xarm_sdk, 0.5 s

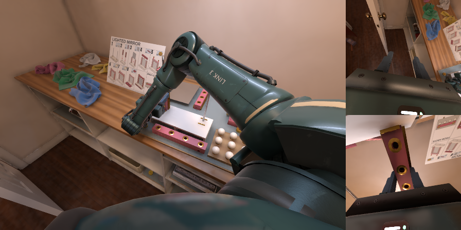R 538 -299 151, 46 -89 1, 89 46 0, 36. L 459 272 392, 70 6 -71, 9 -100 0, 54. Base. Head -35 44. Camera 95 -46 511, 59 -41 -69, -57 -82 0
right.set_servo_cartesian([537.6, -299.1, 151.1, 1.8, 89.4, -61.1])
right.set_gripper_position(274)
left.set_servo_cartesian([459.3, 272.2, 391.6, 179.7, -44.8, 5.1])
left.set_gripper_position(418)
base.move(0.0, 0.0, 0.0)
head.move(-35.0, 44.1)

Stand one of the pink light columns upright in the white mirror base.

right.set_servo_cartesian([538.6, -301.1, 147.2, -74.7, 89.7, -137.5])
right.set_gripper_position(390)
left.set_servo_cartesian([460.5, 271.7, 391.3, 179.8, -44.7, 5.1])
base.move(0.0, 0.1, 0.0)
